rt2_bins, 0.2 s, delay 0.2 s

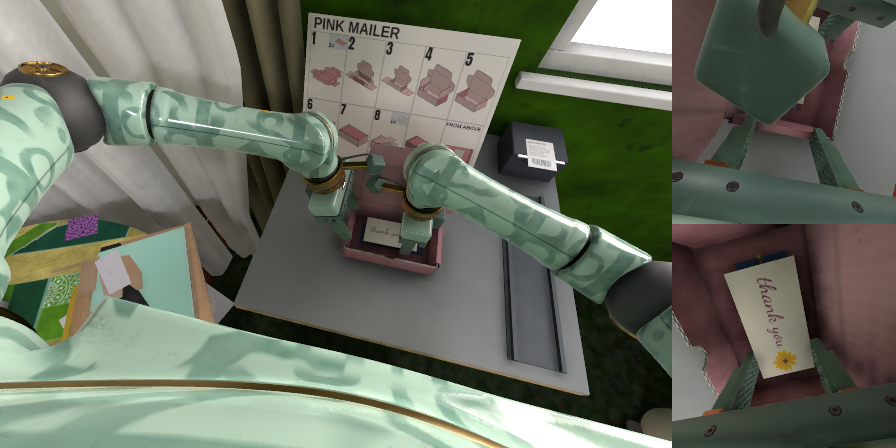R 422 -64 836, 6 -2 -100, 100 1 6, 57. L 412 59 868, 0 -34 -94, -100 0 0, 60. Base. Camera 113 16 1376, 48 11 -87, 23 -97 0

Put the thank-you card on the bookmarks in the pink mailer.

0 128 128 128 127 128 128 97 128 128 128 128 128 128 117 128 128 128
